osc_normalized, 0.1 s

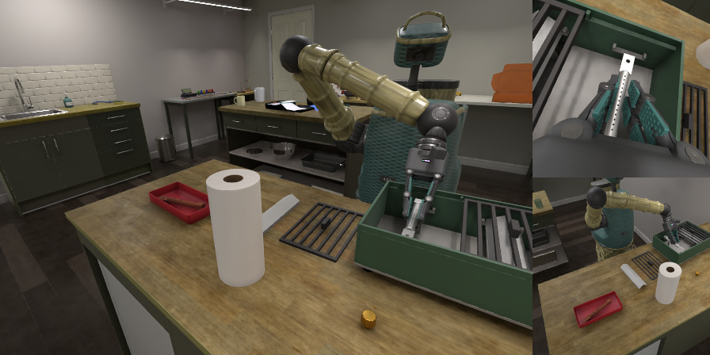R 642 188 118, 61 6 -79, 9 -100 0, 17. Camera 1271 288 453, -69 -60 -39, -64 76 -4

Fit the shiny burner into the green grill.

[0.000, 0.001, -0.012, 0.000, 0.000, 0.000, 0.99]
